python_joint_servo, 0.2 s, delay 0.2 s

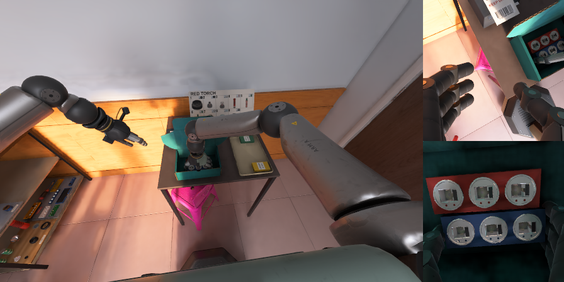R joints 87 4 -113 76 -64 -6 -108, 565 12 827, 13 1 -99, 1 -100 -1, 119, tips 0 -68 146, 23 68 147, 0 68 147, -23 68 147. L joints 79 58 -67 102 -80 -2 -168, 595 265 1036, 29 -29 -91, -51 -85 10, 50, tips 0 35 145, 23 -33 147, 0 -33 147, -23 -33 147. Torso joints 764. Base. Camera 136 -7 1491, 68 -8 -73, -12 -99 0
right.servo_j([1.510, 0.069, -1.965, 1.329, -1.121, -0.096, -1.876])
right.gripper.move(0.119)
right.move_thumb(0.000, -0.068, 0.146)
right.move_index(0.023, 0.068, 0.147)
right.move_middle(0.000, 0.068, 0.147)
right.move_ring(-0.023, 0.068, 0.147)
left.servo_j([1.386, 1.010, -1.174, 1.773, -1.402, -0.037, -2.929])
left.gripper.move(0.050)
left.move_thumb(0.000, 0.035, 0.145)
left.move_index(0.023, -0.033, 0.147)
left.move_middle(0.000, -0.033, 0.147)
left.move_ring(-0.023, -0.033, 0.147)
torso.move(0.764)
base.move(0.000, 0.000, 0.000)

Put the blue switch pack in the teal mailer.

right.servo_j([1.509, 0.069, -1.966, 1.327, -1.120, -0.097, -1.877])
right.gripper.move(0.118)
right.move_thumb(0.000, -0.069, 0.145)
right.move_index(0.023, 0.068, 0.148)
right.move_middle(0.000, 0.069, 0.147)
